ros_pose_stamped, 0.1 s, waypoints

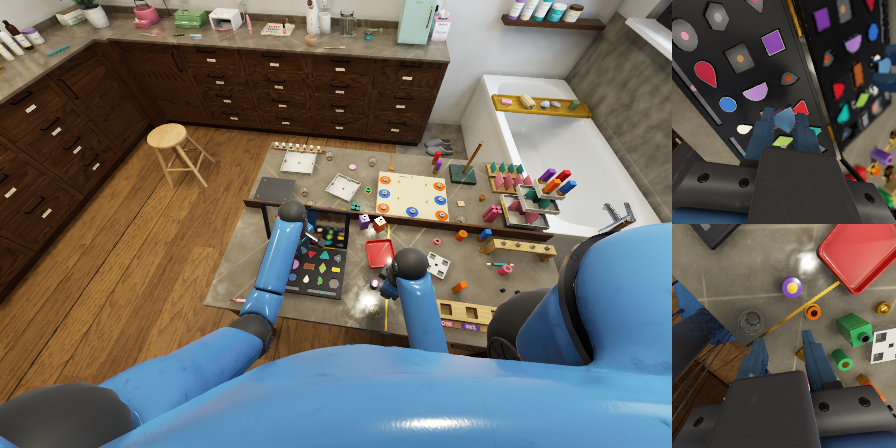R 299 -214 132, 8 0 -100, 72 -69 6, 42. L 501 34 85, 0 0 -100, 62 -79 0, 25. Base. Camera 98 -13 864, 53 -10 -84, -18 -98 0
right_pose: {position: {x: 0.2992, y: -0.2142, z: 0.1321}, orientation: {x: 0.918, y: 0.395, z: 0.037, w: 0.016}}
right_gripper: {position: 0.0417}
left_pose: {position: {x: 0.5012, y: 0.0344, z: 0.0847}, orientation: {x: 0.945, y: 0.328, z: 0.001, w: 0.002}}
left_gripper: {position: 0.0245}
base: {forward: 0.0000, left: 0.0000, turn_left: 0.000}

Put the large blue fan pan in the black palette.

right_pose: {position: {x: 0.2998, y: -0.2148, z: 0.1312}, orientation: {x: 0.916, y: 0.399, z: 0.037, w: 0.015}}
left_pose: {position: {x: 0.4885, y: -0.0345, z: 0.0747}, orientation: {x: 1.000, y: -0.028, z: 0.000, w: 0.000}}
left_gripper: {position: 0.0216}
base: {forward: -0.0001, left: 0.0001, turn_left: 0.000}
